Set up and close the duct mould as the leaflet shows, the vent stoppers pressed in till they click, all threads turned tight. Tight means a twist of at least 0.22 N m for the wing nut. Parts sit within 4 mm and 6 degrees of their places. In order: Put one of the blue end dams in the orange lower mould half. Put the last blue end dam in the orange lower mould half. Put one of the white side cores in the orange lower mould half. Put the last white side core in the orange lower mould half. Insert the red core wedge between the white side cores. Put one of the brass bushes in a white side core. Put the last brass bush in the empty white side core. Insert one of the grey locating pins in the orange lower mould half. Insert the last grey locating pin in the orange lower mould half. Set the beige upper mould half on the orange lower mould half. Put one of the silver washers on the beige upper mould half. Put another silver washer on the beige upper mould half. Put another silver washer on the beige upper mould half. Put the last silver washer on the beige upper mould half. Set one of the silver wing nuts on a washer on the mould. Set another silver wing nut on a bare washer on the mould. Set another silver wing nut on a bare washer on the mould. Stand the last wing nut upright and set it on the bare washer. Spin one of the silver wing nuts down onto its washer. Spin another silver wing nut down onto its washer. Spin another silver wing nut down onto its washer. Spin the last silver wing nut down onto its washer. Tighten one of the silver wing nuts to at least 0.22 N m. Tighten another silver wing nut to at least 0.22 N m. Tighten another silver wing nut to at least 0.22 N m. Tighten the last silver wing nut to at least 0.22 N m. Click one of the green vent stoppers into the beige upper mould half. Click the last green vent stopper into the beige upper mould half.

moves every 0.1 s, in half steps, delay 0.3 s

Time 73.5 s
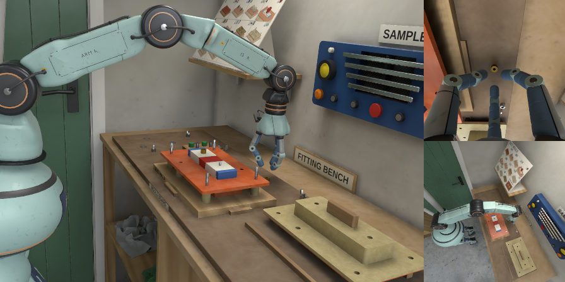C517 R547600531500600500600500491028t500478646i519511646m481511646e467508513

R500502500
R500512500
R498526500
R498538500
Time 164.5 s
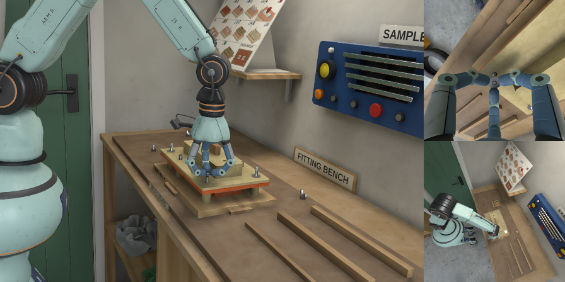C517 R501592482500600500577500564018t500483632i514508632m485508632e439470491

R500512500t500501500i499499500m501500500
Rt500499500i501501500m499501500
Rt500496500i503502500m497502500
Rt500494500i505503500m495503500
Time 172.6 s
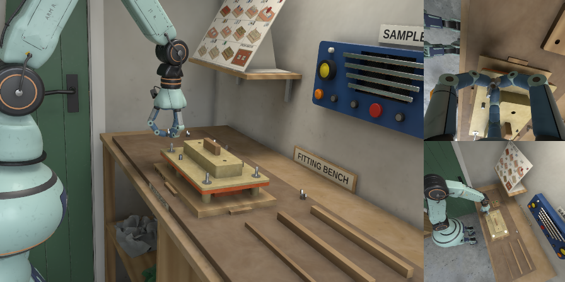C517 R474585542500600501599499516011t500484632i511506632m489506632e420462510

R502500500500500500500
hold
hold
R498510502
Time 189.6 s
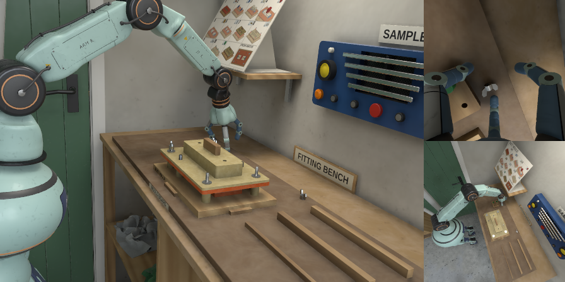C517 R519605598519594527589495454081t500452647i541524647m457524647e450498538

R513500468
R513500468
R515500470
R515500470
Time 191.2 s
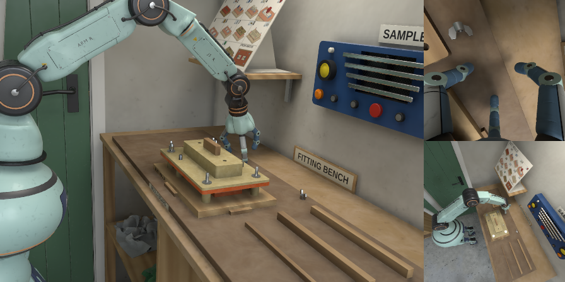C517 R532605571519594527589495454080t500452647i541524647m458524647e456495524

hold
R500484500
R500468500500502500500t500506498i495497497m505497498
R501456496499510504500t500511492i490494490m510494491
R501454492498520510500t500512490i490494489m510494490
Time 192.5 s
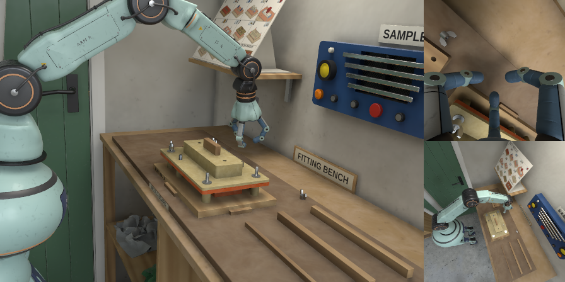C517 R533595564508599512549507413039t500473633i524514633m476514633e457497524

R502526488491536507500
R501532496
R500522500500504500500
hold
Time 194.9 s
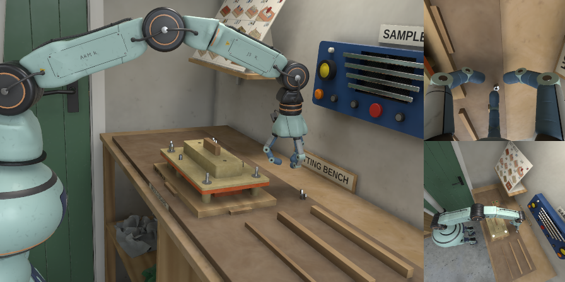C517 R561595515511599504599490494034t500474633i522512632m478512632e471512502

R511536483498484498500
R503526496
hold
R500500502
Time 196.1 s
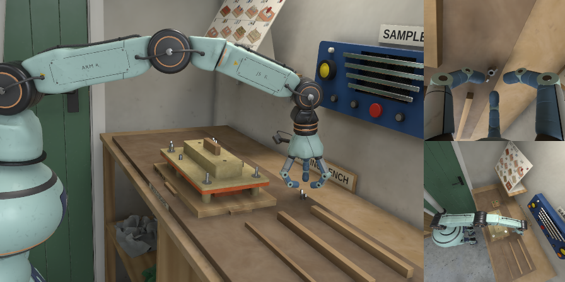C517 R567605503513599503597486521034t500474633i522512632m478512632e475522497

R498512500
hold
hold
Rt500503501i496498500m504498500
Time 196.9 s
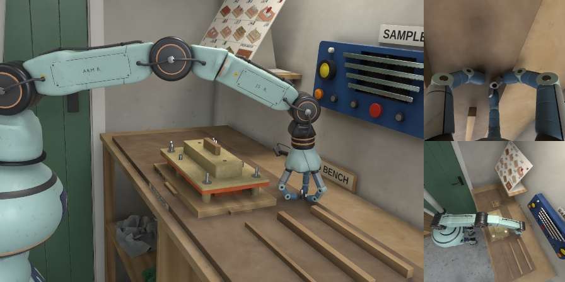C517 R567613503513599502598486514028t500478632i519511632m481511632e476525497

Rt500503501i496498500m504498500
Rt500503501i496498500m504498500
Rt500503501i496498500m504498500
Rt500503500i496497500m504497500
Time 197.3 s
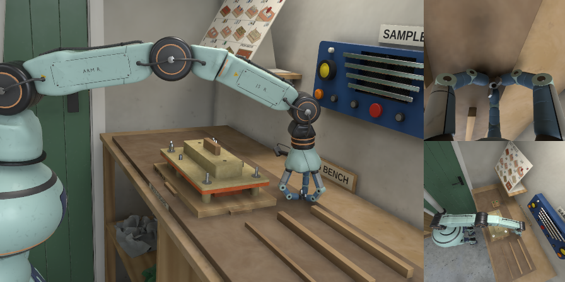C517 R567613503513599502598486514019t500481632i515509632m485509632e476525497

Rt500498500i496497500m504497500
Ri495497500m500499500
Rt500501500i498498498m502498498
Rt500505499i496498496m505497496
Rt500507497i494497494m508496494
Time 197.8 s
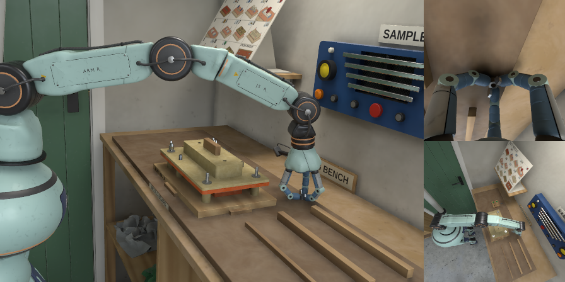C517 R567613503514599502598486514013t500483632i511507633m488507633e476525497

hold
R502502500t500505498
Ri495496496m506496496
hold
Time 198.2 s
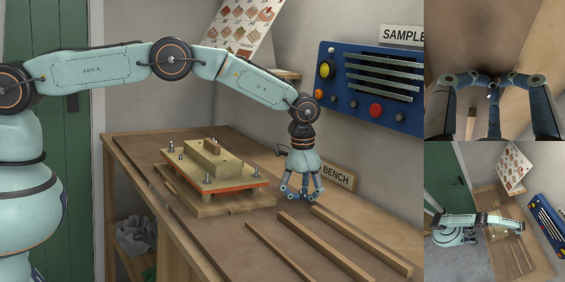C517 R567613503513599502598486514011t500484632i510506632m489507632e476525497

hold
R500492500
R500480500
R502458500
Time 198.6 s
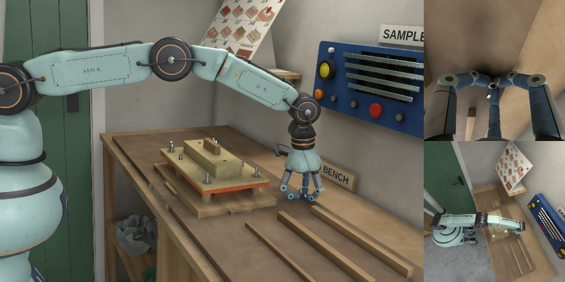C517 R567613503513599502598486514011t500484632i510506632m489507632e476525497

R498438500
R490414496500498500500
R475402490500494500500
R442422481500486500500
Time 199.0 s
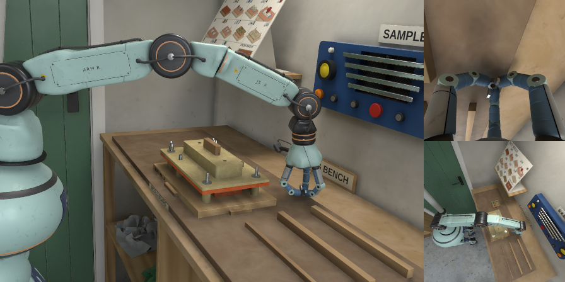C517 R567607503514599502598486514011t500484632i510506632m489507632e475520497

R409452472500478502500
R392474467500474502500
R388484464500474502500
R388490464500474502500t500505496i495497497m505495496
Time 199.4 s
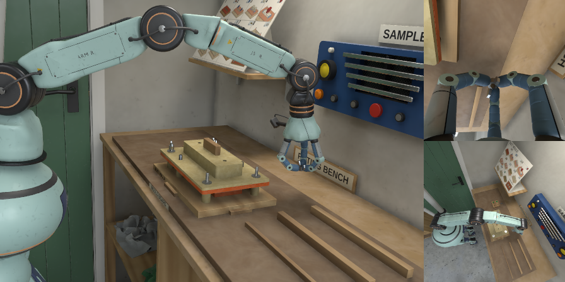C517 R558589500514599503597486522011t500484632i510506632m489507632e465498496

R390490466500472502500
R388490464500472502500
R388490464500474502500
R392492467500474502500
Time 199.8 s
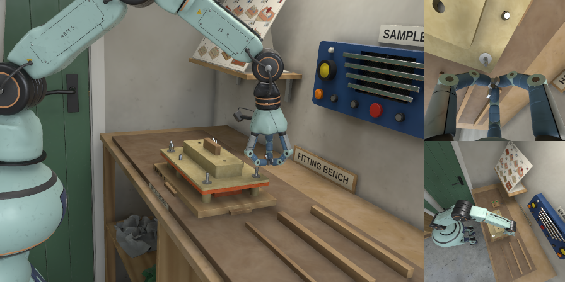C517 R531586492513599506589486543011t500484632i510506632m489506632e449478492

R402492468500476502500
R425494476500482502500
R454496487500488502500
R477498492
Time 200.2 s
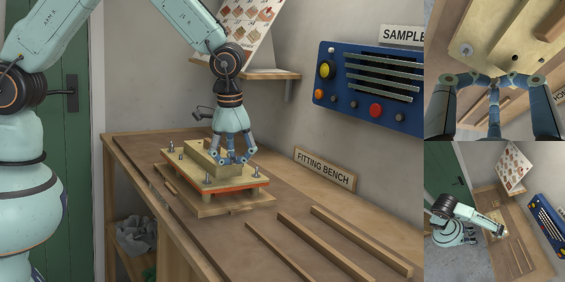C517 R511584485512599508581485557011t500484632i510506632m489506632e434467490

R494500497500498502500
hold
hold
R500500500
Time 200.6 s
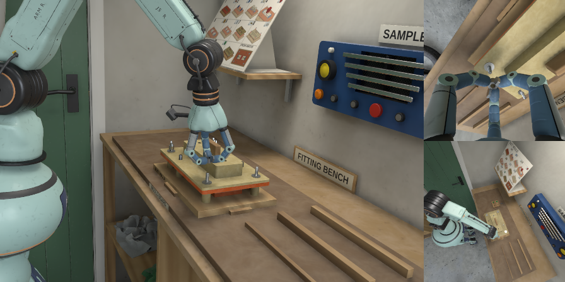C517 R501583483511599509576486563011t500484632i510506632m489506632e430464490

hold
R498504500498500502500
R496514501495500507500
R496522501492500511500
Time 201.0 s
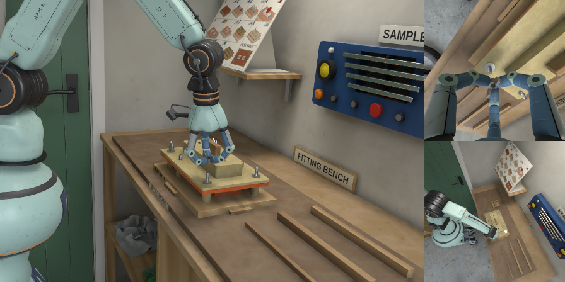C517 R502583483511599509576486563011t500484632i510506632m489506632e431464490

R496524499492500511500
R498520500494500509500
R502514498
R504510499
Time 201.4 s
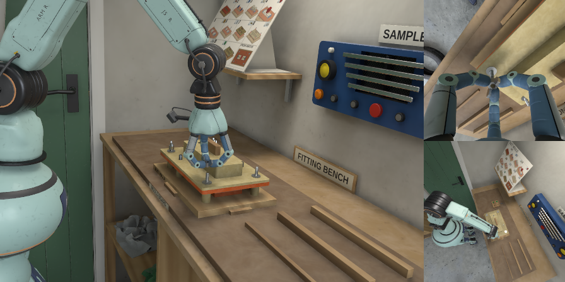C517 R501587482504600504577494564011t500484632i510506632m489506632e434467490

R506508499
R504508499
R502508500
Rt500506496i496497497
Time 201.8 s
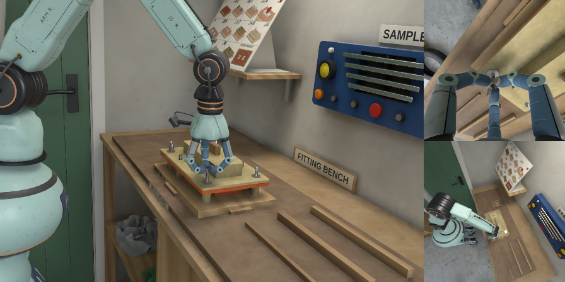C517 R501590482502600503577496564011t500484632i510506632m489506632e437468490

R498502500
hold
hold
hold
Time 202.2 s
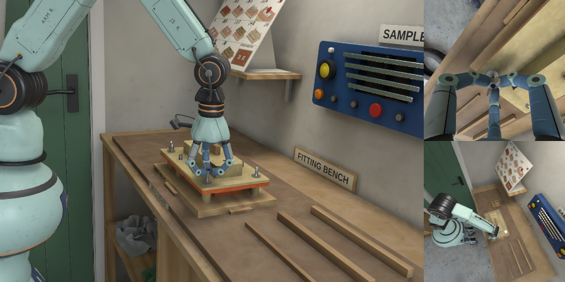C517 R501591482502600503577496564011t500484632i510506632m489506632e438469490

R500508500
R500518500
R500520500
R500514500t500504497i497497498m504496497
Rt500502499i499499499m501499499
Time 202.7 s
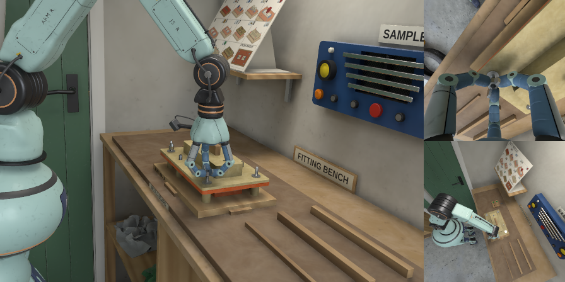C517 R501593482502600503577496564011t500484632i510506632m489506632e439470490

R498502502t500499500i501501500m499501500
Rt500497500i503502500m497501500
Rt500495500i505502500m496502500
Rt500492500i509505500m492504500
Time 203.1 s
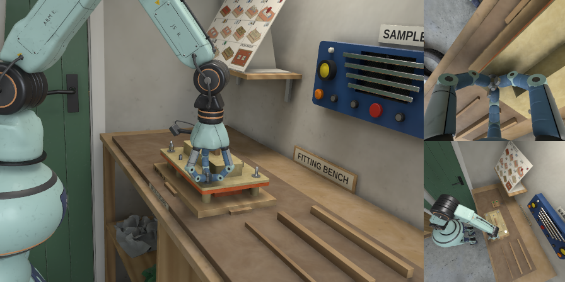C517 R501595482502600503577496564013t500484632i511507632m488507632e440470490

Rt500496500i507504500m491505500
Rm495503500
Rt500500501i502501501
Rt500500501m501500501
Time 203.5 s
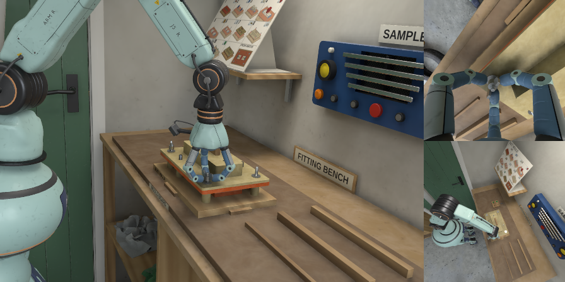C517 R501595482502600503577496564028t500476632i518511632m481511632e440470490

Rm501500500
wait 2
R500488500
R500474500
R500460500
R500452500
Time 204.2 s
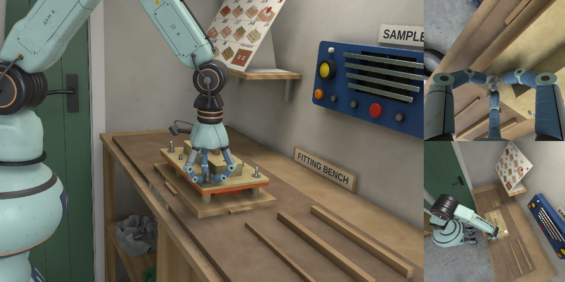C517 R501594482502600503577496564031t500477633i520512633m480512632e439470490

R502456498
R502470498
R500486500
hold
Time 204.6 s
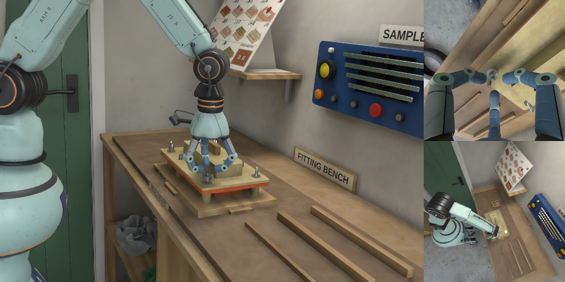C517 R501585482502600503577496564031t500477633i520512633m480512632e434466490

hold
hold
Rt500498502i502501502m498501502
Rt500486510i513507510m487507511
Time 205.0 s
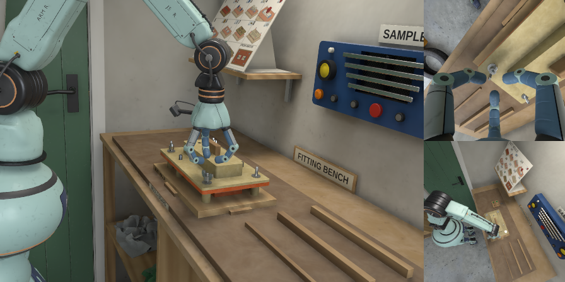C517 R501583482502600503577496564031t500476633i520512633m480512633e433466491

Rt500470515i531518516m469518517
Rt500456512i543525512m457525512
Rt500457504i538522503m462522503
Rt500471498
hold
Rt500495499
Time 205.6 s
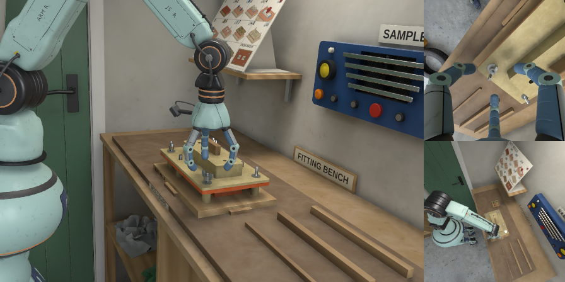C517 R501583482502600503577496564110t500439649i556532650m444532650e433466491

hold
R500496500
R500492500
R500486500
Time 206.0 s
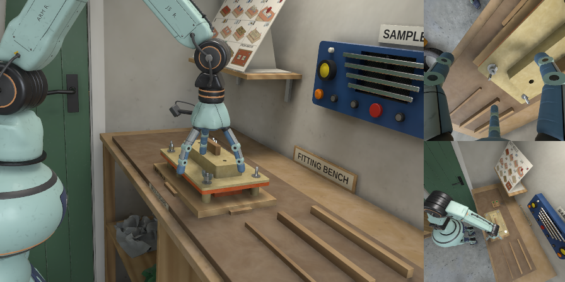C517 R501583482502600503577496564142t500418647i571541647m429541647e433466491

R500480500
R500474500
R502468502
R501462508500504500500
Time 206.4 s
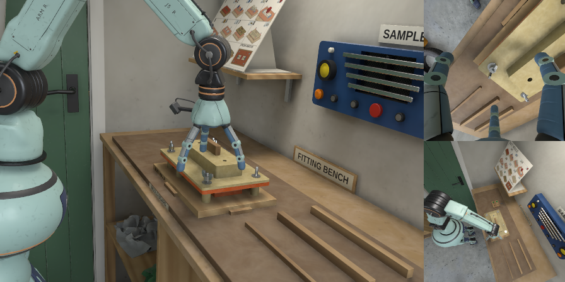C517 R501580482502600503577496564142t500418647i571541647m429541647e431465491

R502460514500508500500
R502464525500512500500t500505500i496497500m504498500
R502476537500516498500
R505486545500520498500t500505500i496498500m503498500
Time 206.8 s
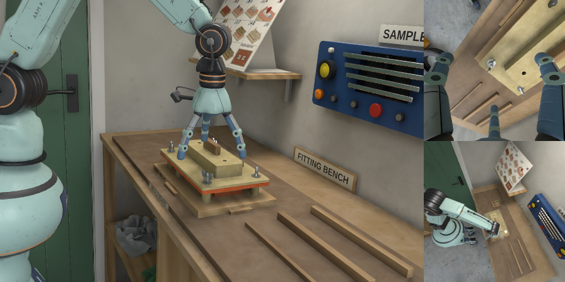C517 R501572484503600503579496562142t500418647i571541647m429541647e427463492

R504498549500522498500t500504500i496498500m503498500
R504506551500522498500i496498500m503498500
R504508549500522498500t500503500i496498500m503498500
R504508549500522498500t500503500i496498500m503498500
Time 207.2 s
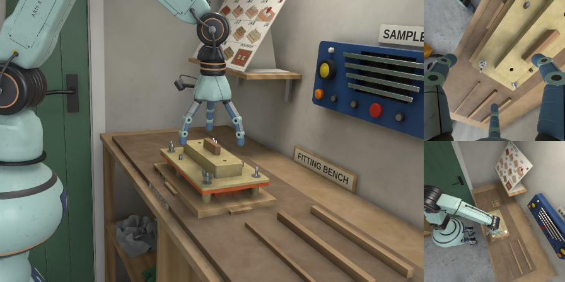C517 R502569493504600502587495550136t500424647i565538647m434538647e425462494

R504510549500522498500t500503500i496498500m503498500
R504510549502522498500t500503500i497498500
R504508549502522498500t500503500i497498500m503498500
R504508549502522498500t500503500i496498500
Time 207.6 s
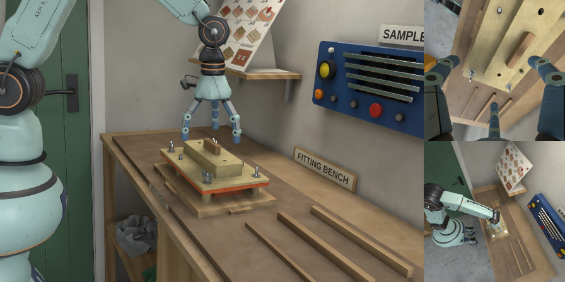C517 R503570504506600501594494535125t500428647i560535647m438536647e426462498

R504508549502522498500t500503500m503499500
R505510547500522498500t500503500i496498500m503499500
R502510549501522496500t500503500i496498500m503498500
R502508551503522496500t500503500i496498500
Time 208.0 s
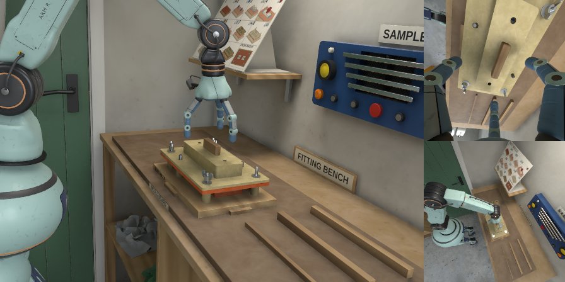C517 R504572515507600502598493518117t500432647i556532647m441534647e428463501

R502508549502522498500t500497500i496498500m503498500
R505510547502522498500i496498500
R507510548502520498500i496498500m503498500
R504508549503522496500i496497500m503498500
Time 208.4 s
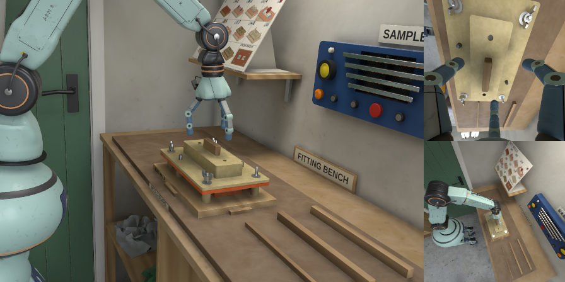C517 R505574525509600501600491501110t500435647i552530647m444532647e429465505

R502508549503522496500i496497500
R502508551502522498500i496497500m503498500
R504508549502522498500i496498500m503498500
R504510549503522496500i496498500m503498500
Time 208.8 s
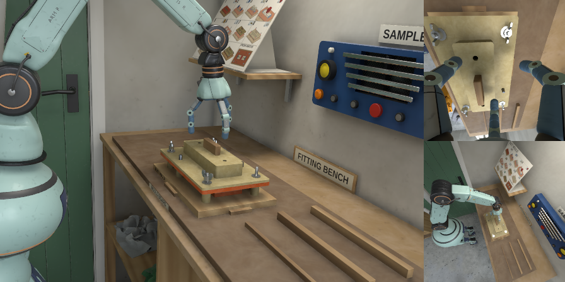C517 R506576536512599501598489485106t500431647i547527647m448530647e431467509

R505510547503522496500i496498500m503498500
R504508549502522498500i496498500m503498500
R504508551504522499500i496497500m504498500
R504508549505522497500i496497500
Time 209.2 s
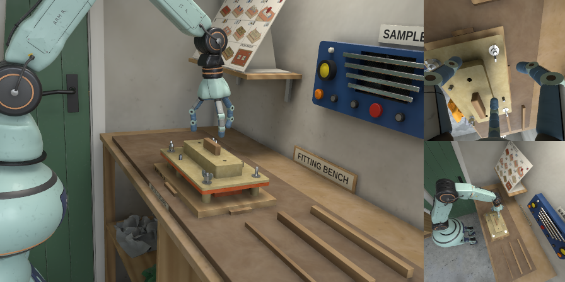C517 R507578547513599500594487468101t500431647i543525647m451528647e433469514

R503510547503520496500i496497500m504498500
R504510549503520496500i495498500m504498500
R504510549502522498500i495498500m504498500
R504508549505522497500i495498500m504498500
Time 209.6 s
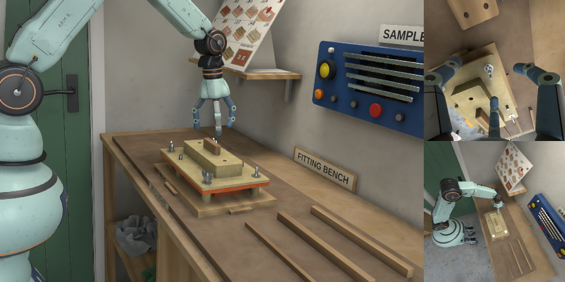C517 R508580558515599500587487453094t500431647i538522647m455526647e435473520

R504508549505522497500i495497500m504498500
R504508549505522497500i495497500m504498500
R504510549503522496500i495497500m504497500
R504508549503520496500i495497500m505497500
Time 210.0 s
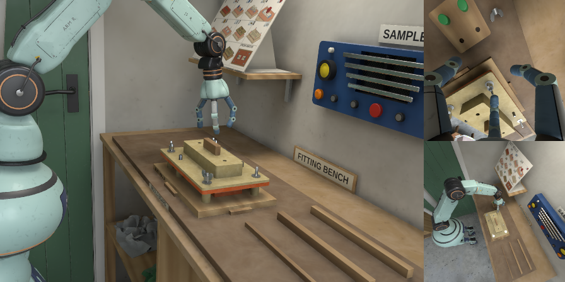C517 R509582568517599500578487439087t500431647i533519647m459524647e437477525

R504510551504522499500i495497500m505497500
R504508549504522499500i495497500m505497500
R503510547505522497500i495497500m505497500
R502510549505522497500i495497500m505497500
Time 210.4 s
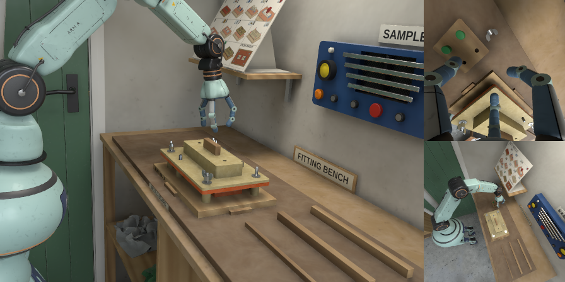C517 R510584579518598499566487426078t500431647i527516647m464521647e439482532

R504510549505520497500i495497500m505497500
R505516547505520497500i495497500m505497500
R507524544505518497500i495497500m506497500
R509530536503514496500i495497500m506497500
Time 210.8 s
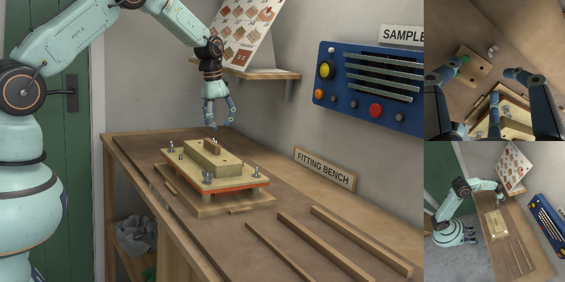C517 R511586590520598499553488416070t500431647i521513647m470517647e440487538

R508536528502510498500i495497500m506497500
R507538517502506498500i495497500m506497500
R508538511500504500500i495497500m506497500
R507530507500502500500i495497500m506497500
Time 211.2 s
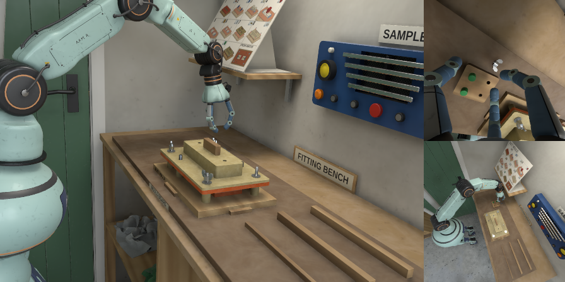C517 R512592598521598498543489410060t500431647i515509647m476514647e443495544

R506528503i495497499m506496499
R504520501i495497499m506496499
R502514500i495497500m505497500
R502508500i496497500m504497500
